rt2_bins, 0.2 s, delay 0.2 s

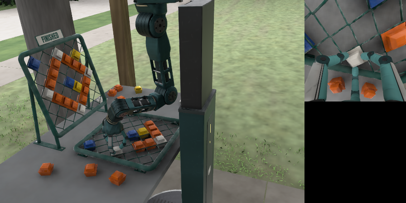R 238 160 46, 0 0 -100, -96 30 0, 39, tips 0 -28 151, 22 13 151, -26 15 151. Base. Camera -402 1082 803, 38 -82 -43, -92 -39 -7

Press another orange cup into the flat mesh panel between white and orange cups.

0 134 151 138 128 128 139 153 128 123 129 134 131 129 124 130 129 128 128 128
